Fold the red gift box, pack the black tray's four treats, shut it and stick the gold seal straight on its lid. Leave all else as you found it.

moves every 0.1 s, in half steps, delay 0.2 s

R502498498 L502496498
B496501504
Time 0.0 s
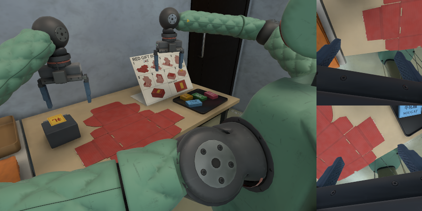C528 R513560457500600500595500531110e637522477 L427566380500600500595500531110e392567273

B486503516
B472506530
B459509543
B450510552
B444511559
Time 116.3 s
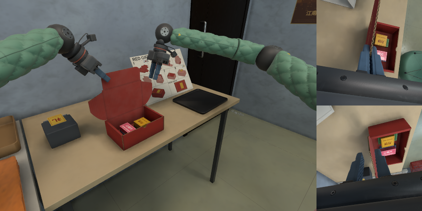C528 R493572457473593475566499425024e631546451 L449559419548577542565501424002e413532270

L522508472545498541500e489496431
L522512470557498552500e489500421
L519514475554500549500e493500438
L513516484543502541500e500490457
L508514491538500536500e501492474
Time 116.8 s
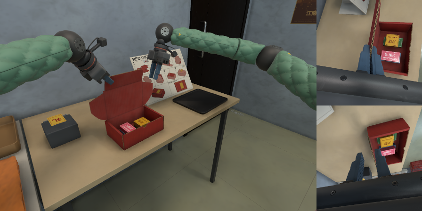C528 R494571457472593475566499425024e631546451 L454560414527569567560543432002e411530254

L508514491536500533500
L508516491533500531500e485552491
L507516493533500529500
L507516495533502529500
L507516497533502529500
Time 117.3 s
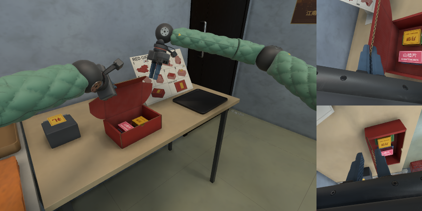C528 R493572457473593475566499425024e631547451 L456563411507544589538582456002e409533243

L505516497533502529500
L505516497533500529500
L502516498533500529500e495600507
Re486508501 L502516500533500529500e499598508
L502514502533500529500
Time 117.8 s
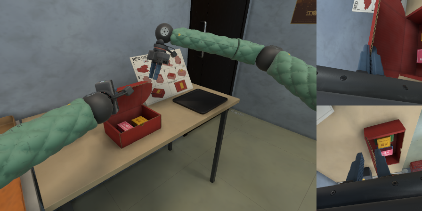C528 R493571457473593475566499425024e631547451 L457567409499514599512598486002e405560241

L500514502533500529500
L498514502534500527500
L498512502527500521500
L498508500517500515500
L498500500502498500500
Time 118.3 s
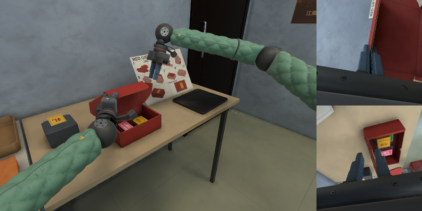C528 R493572457473593475566499425024e631547451 L458571409500483599485597517002e406587241

L498490500483498485500e494466509
L498484502470500474500e490440508
L500484502465500469500e489432506
L497484504465500469500e492432511
L495482505463500469500e495436515
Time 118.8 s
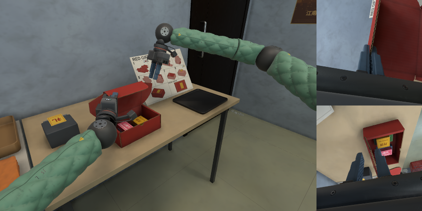C528 R493571457473593475566499425024e631547451 L457571410499485599487598515002e406586241

Re490506500 L495484505464500467500e497438518
Re490506500 L495484505464500467500e500426520
L492482509460500466500e502414523
L490480512458500466500e506414532
L494484509469500472522e507436528
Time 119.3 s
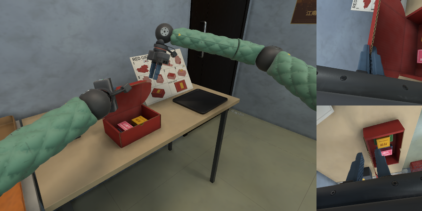C528 R493572457473593475566499425024e631547451 L456567411500520598517597481002e405566243

L500492502484500487500
hold
hold
hold
hold
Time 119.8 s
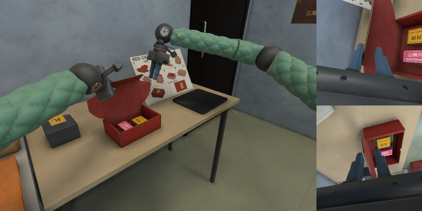C528 R493572457473593475566499425024e630547451 L454564413508544589537582456024e406552247

L502488490498500498500
L499478473491500492500
L488468455479498484500
L475462438464496475500
L461482448455498471500
